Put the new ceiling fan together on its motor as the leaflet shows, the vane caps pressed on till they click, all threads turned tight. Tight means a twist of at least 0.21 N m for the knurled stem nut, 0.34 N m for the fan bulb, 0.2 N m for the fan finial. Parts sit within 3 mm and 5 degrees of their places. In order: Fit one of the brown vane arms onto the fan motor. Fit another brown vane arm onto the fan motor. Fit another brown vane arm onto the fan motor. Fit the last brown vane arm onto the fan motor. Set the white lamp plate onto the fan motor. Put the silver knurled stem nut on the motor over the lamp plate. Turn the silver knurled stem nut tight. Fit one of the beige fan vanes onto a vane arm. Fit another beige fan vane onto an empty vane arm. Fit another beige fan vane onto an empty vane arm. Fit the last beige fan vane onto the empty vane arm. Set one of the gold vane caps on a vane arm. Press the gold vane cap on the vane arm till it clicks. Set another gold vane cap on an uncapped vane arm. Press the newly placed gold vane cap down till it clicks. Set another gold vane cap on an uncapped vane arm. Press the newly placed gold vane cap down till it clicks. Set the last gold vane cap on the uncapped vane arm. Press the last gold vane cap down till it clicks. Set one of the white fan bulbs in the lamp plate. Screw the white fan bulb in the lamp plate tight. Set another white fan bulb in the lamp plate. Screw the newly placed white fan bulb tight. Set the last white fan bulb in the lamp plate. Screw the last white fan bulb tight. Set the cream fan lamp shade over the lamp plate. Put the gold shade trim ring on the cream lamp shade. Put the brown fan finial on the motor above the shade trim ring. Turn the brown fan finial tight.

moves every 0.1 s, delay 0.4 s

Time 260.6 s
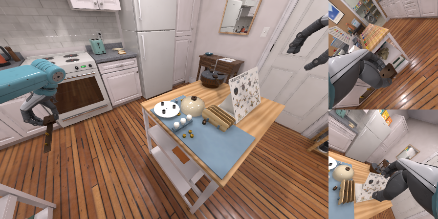C540 R597519334501594534503466594059t515509624i521584625m504584625e630530251 L372584336500600499584500554034t514478624i520429625m504429626e386535283 E500539

B531540441
B527536446
B524532452
L501499499 B521528458
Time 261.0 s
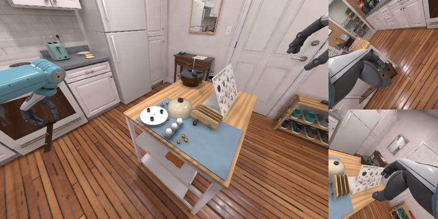C540 R597519334501594534503466594059t515509624i521584625m504584625e630530251 L372584336500600499584500554034t514478624i520429625m504429626e386535282 E500539

B518524464
B514520471
B510515479
B507510486
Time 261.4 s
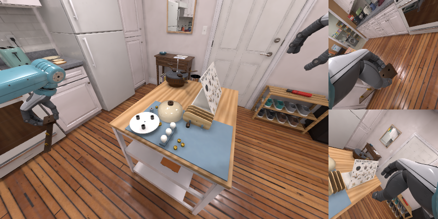C540 R597519334501594534503466594059t515509624i521584625m504584625e631530252 L372584336500600499584500554034t514478624i520429625m504429626e386535281 E500539

hold
B502503499
B503507500
B505515499
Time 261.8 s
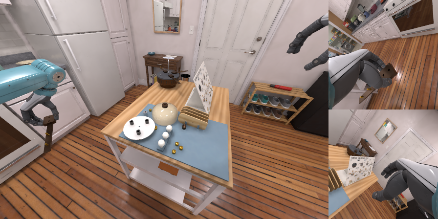C540 R597519334501594534503466594059t515509624i521584625m504584625e631530252 L372584336500600499584500554034t514478624i520429625m504429626e386535279 E500539

B508522499
B511529498
B514535498
B516541498
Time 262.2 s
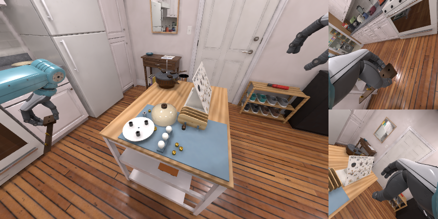C540 R597519334501594534503466594059t515509624i521584625m504584625e631530253 L372584336500600499584500554034t514478624i520429625m504429626e385535278 E500539

B517546497
B519550497
B521554497
B523558497
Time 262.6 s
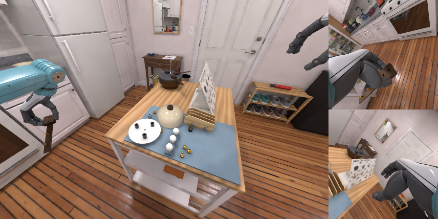C540 R597519334501594534503466594059t515509624i521584625m504584625e631530253 L372584336500600499584500554034t514478624i520429625m504429626e386535278 E500539

B524561497
B524563497
B524565496
B525566496
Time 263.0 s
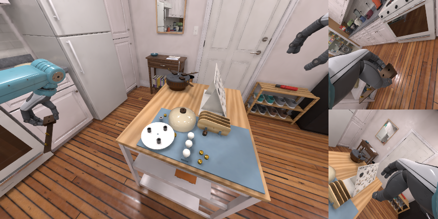C540 R597519334501594534503466594059t515509624i521584625m504584625e628530254 L372584336500600499584500554034t514478624i520429625m504429626e382535279 E500539

B525565496
B525564497
B525563497
B524561497
